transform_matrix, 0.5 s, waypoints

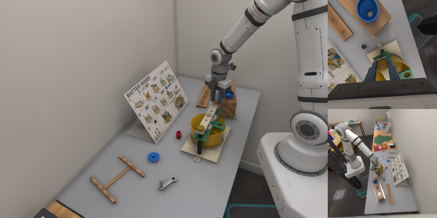R 312 -310 170, 0 0 -100, -69 72 0, 29. Base. Camera 469 514 741, 9 -80 -60, -100 -7 -7
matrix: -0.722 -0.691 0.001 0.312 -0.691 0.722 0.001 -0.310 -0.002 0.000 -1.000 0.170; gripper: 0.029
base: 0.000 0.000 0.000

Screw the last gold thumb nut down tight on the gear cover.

matrix: -0.991 0.134 0.001 0.312 0.134 0.991 0.000 -0.310 -0.001 0.000 -1.000 0.169; gripper: 0.023
